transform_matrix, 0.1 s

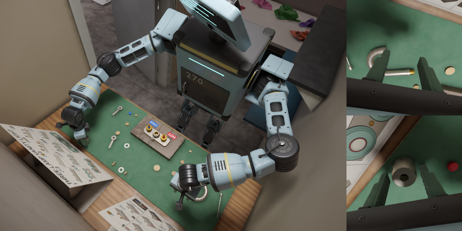R 562 -395 46, 0 0 -100, -59 -80 0, 54. L 522 186 143, 0 0 -100, 4 -100 0, 50. Base. Camera 785 244 1058, -51 -29 -81, -57 82 7
right matrix: 0.805 -0.594 0.004 0.562 -0.594 -0.805 0.002 -0.395 0.002 -0.004 -1.000 0.046; gripper: 0.054
left matrix: 0.999 0.043 0.004 0.522 0.043 -0.999 -0.004 0.186 0.004 0.004 -1.000 0.143; gripper: 0.050
base: 0.000 0.000 0.000

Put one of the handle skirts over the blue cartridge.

right matrix: 0.805 -0.594 0.004 0.562 -0.594 -0.805 0.002 -0.395 0.003 -0.004 -1.000 0.046; gripper: 0.035
